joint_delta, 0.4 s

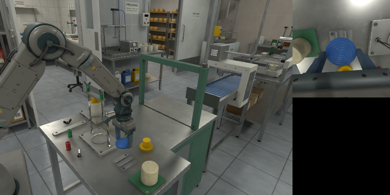R joints -2 32 0 106 0 42 -7, 555 19 128, 0 0 -100, -15 99 0, 74. Torso joints 534. Base. Camera 196 -613 663, 55 73 -40, 81 -59 4

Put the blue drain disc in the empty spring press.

R459419505522498560547497 B500500500
